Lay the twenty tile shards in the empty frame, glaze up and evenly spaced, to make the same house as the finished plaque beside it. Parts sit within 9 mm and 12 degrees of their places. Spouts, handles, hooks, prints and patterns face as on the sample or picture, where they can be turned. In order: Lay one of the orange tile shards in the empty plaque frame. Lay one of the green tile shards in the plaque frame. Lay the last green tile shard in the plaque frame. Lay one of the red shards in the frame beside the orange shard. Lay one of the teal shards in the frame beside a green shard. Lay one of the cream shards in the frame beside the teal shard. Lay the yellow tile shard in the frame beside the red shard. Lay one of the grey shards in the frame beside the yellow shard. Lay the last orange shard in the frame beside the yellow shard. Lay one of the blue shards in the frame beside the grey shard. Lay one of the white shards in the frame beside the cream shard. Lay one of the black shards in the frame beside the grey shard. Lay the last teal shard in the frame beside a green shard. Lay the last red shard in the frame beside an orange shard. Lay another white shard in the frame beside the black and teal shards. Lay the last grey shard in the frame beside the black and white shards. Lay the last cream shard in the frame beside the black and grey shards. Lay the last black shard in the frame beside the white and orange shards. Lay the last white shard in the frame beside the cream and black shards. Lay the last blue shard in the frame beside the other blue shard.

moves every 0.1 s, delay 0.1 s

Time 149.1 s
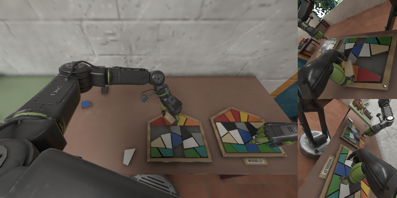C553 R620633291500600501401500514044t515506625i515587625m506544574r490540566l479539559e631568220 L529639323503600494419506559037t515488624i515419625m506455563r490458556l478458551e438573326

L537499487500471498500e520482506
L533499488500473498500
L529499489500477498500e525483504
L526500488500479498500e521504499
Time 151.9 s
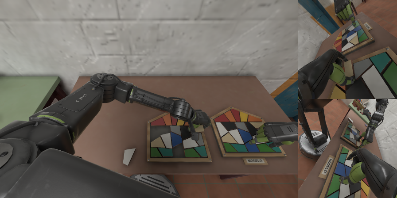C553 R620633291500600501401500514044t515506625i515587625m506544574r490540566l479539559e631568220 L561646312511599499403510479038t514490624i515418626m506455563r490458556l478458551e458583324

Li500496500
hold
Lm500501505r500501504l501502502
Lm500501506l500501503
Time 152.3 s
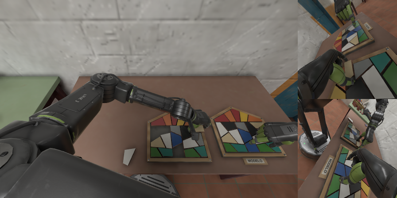C553 R620633291500600501401500514044t515506625i515587625m506544574r490540566l479539559e631568220 L561646312511599499403510479044t515493624i515414625m506455563r490458556l478458551e459583324

L499499499500500503500m500500506r500501507l500501504
L500497499499500507500m500500506r500501505l500501503
L502495498498500510500m500500505r500500504l500500502
L502495498498500511500r500500502l500500502
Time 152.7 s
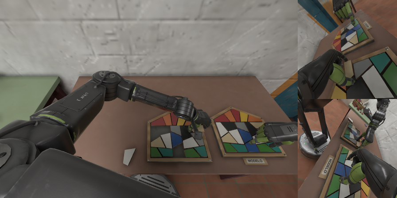C553 R620633291500600501401500514044t515506625i515587625m506544574r490540566l479539559e631568220 L561646312504600498402503479043t515493624i515414625m506456571r490460563l478460555e461581324

L499496499498500509500m500500502r500500502l500500502
L494498499
L490499499m500500501l500500501e497496502
L489499499r500500501l501500501
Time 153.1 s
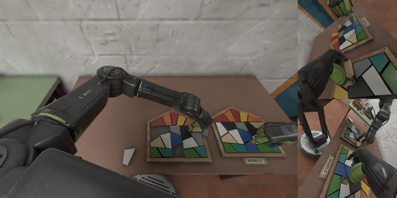C553 R619633291500600501401500514044t515506625i515587625m506544574r490540566l479539559e630568220 L560645312493600496403493479044t515493624i515413625m506456574r490460565l478460557e466576325

L490499500l501501502
L492499499
L494499499
L496499500
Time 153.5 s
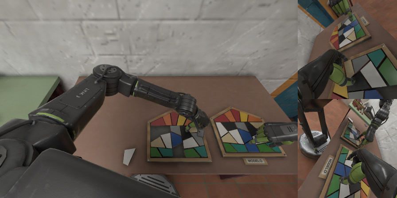C553 R620633291500600501401500514044t515506625i515587625m506544574r490540566l479539559e631568220 L557645312494600496403493479044t515493624i515413625m506456574r490460566l479461559e463575325

L498498500
L500495499
L500493499
L499492500
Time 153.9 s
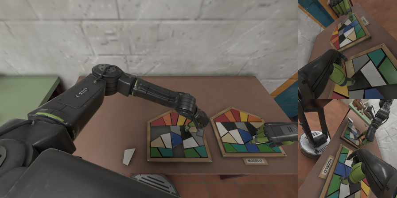C553 R620633291500600501401500514044t515506625i515587625m506544574r490540566l479539559e631568220 L556644312494600496403493479044t515493624i515413625m506456574r490460566l479461559e462575326

L492491504501497500500
L482489509501494500500
L469490515500490499500
L457494521500486499500e459496504
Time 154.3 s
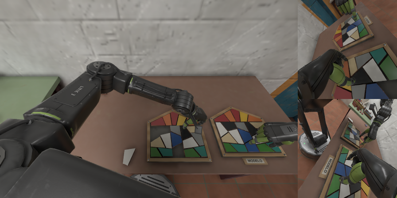C553 R619633291500600501401500514044t515506625i515587625m506544574r490540566l479539559e631568220 L551640315494600496404493473044t515493624i515413625m506456574r490460566l479461559e458573327

L449497525500483499500e453497501
L445499528500481500500e450499497
L445499528501481500500e450499493
L445499528501481500500e452498490
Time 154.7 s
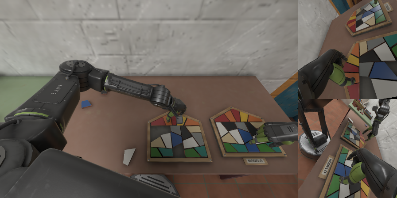C553 R620633291500600501401500514044t515506625i515587625m506544574r490540566l479539559e631568220 L530639326496600495414494449044t515493624i515413625m506456574r490460566l479461559e438572327

L445499529501481500500e452497487
L444500529501481500500e456495485
L445499528501481500500e459492484
L445499528501481500500
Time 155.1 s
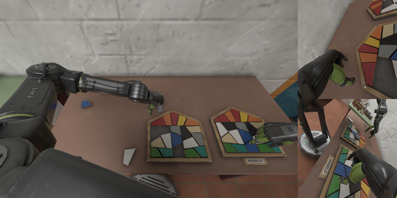C553 R620633291500600501401500514044t515506625i515587625m506544574r490540566l479539559e631568220 L506639339498600496433496426044t515493624i515413625m506456574r490460566l479461559e417571321

L445499528501481500500
L444500529501481500500
L444499529501481500500
L445499528501481500500e476491482
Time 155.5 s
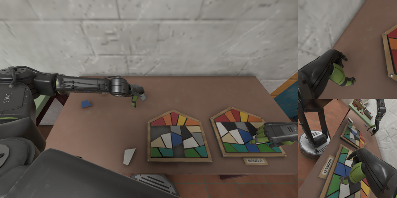C553 R620633291500600501401500514044t515506625i515587625m506544574r490540566l479539559e631568220 L483639352499600497457497410044t515493624i515413625m506456574r490460566l479461559e402568313

L445499529501481500500e480491484
L446499529501481500500e483493485
L445499528501481500500e486496486
L445499528501481500500e489495489
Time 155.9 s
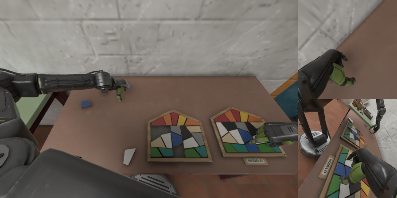C553 R620633291500600501401500514044t515506625i515587625m506544574r490540566l479539559e631568220 L459639365501600498484498401044t515493624i515413625m506456574r490460566l479461559e392565305

L446501528501481501500e493496493
L448502527501482501500
L454505524501484501500
L464509518501487500500
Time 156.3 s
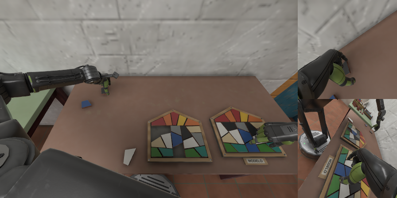C553 R620633291500600501401500514044t515506625i515587625m506544574r490540566l479539559e632568220 L436640377500600499512499401044t515493624i515413625m506456574r490460566l479461559e389563301

L477509511501492500500
R500499499 L488506505501496501500
L496503502
hold
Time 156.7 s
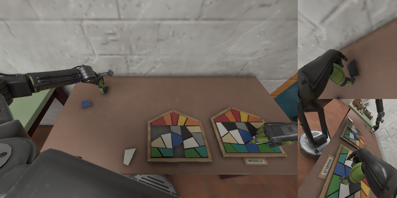C553 R620633291500600501401500514044t515506625i515587625m506544574r490540566l479539559e632568220 L427644382500600500522500403044t515493624i515413625m506456574r490460566l479461559e389565301

L500499499500500500500
hold
hold
L500504499
L500509499
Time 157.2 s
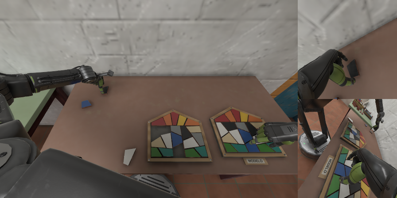C553 R620633291500600501401500514044t515506625i515587625m506544574r490540566l479539559e632568220 L427644382500600500523500403044t515493624i515413625m506456574r490460566l479461559e389565301

L500511499
L500511499
L500508500
L500504499
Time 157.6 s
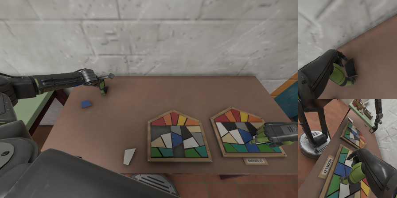C553 R620633291500600501401500514044t515506625i515587625m506544574r490540566l479539559e632568220 L427650382500600500522500403044t515493624i515413625m506456574r490460566l479461559e390567302

L500501499
hold
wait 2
Lt500495500i500505500
hold
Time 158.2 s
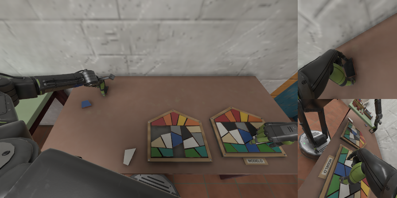C553 R620633291500600501401500514044t515506625i515587625m506544574r490540566l479539559e632568220 L427650382500600500522500403044t515493624i515413625m506456574r490460566l479461559e391567303

Li500505500
Lt500496500i500505500
Li500499500
Lt501496500i501504500r500500499
Lt501491499i501510499m500500497r500500497l500500498
Lt501487499i501516498
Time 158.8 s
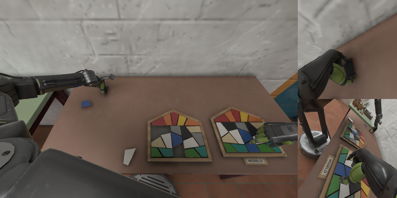C553 R620633291500600501401500514044t515506625i515587625m506544574r490540566l479539559e632568220 L427650382500600500522500403037t515488624i515417626m506456574r490460566l479461559e391567303

L500495499m500500497r500500497l501500497
L500487499t500485498i501516498m500500497r500500497
L502479498500503500500t501484498m500500497r500500497l501499498
L505474495500508500500m500500497r500500497l500500498
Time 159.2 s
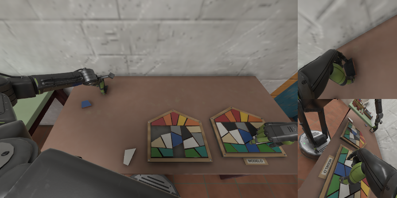C553 R620633291500600501401500514044t515506625i515587625m506544574r490540566l479539559e632568220 L427647382500600500522500402035t515488624i515420625m506456570r490460562l479461556e390567302

L510477490500517500500m500500497r500500497l500500498
L517486485500526500500
L522493482500534500500m500500497r500499497l500499498e492491491
L524497480500538499500e494493493
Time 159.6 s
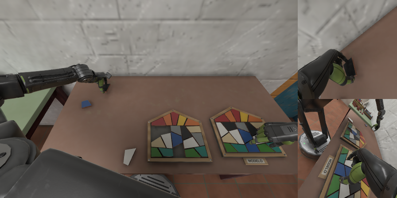C553 R620633291500600501401500514044t515506625i515587625m506544574r490540566l479539559e632568220 L433640377499600500492500400035t515488624i515419625m506456566r490460559l479460554e386563298

L525498480500539499500m500500497l500499498e497494497
L523499480500537500500
L522498482500535500500m500499498r499499499l500499499
L523499481500535499500
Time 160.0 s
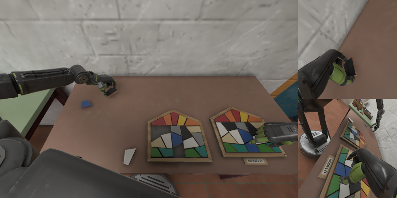C553 R620633291500600501401500514044t515506625i515587625m506544574r490540566l479539559e632568220 L444639369500600500440500420035t515488624i515419625m506456563r490459557l478459552e385560296

L523499481500536499500
L524499480500538500500t500485498r500498499l500499499
L526499479500541500500
L527499477500543500500
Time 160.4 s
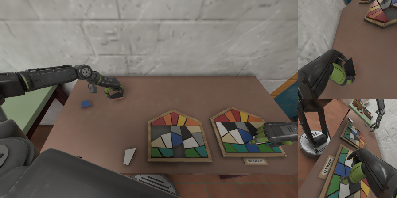C553 R620633291500600501401500514044t515506625i515587625m506544574r490540566l479539559e632568220 L454640361500600500407500463035t515488624i515419625m506455563r490458556l478458551e387562299

L528499477500544500500
L528498477500543500500e525508524
L527499477500543500500e528505525
L527499478500543500500e532507525
